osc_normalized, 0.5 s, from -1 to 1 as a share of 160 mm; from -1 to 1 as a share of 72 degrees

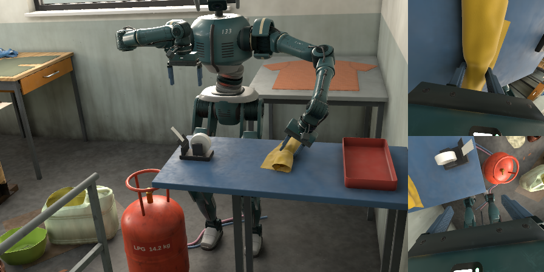R 415 -31 268, 0 0 -100, 0 -100 0, 110. L 485 393 29, -6 -48 -87, -10 -87 49, 44. Base. Camera 1977 624 769, -86 -33 -40, -33 94 -7

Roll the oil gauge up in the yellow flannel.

[0.000, 0.000, 0.000, 0.000, 0.000, 0.000, -1.00, -0.029, -0.127, -0.013, 0.696, -0.082, 0.000, 0.37, 0.000, -0.001, -0.001]
